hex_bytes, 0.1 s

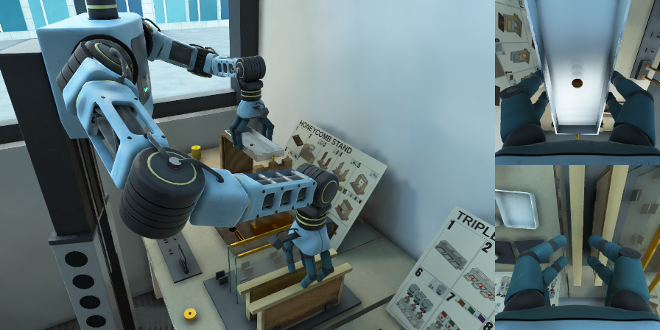R 124 558 543, 0 100 0, -46 0 89, 30, tips 19 -23 132, 19 24 131, -19 23 131, -19 -24 131. L 14 447 979, 2 100 -4, -90 1 -44, 84, tips 19 49 131, 19 -50 132, -19 -50 132, -19 50 132. Base. Camera 717, 0 48 88, 100 0 0

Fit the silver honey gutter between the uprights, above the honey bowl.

800800800800800800B9B80080080080080080080080080080080080080B80382D80080080062E800800800800800800800800800800800800800800800
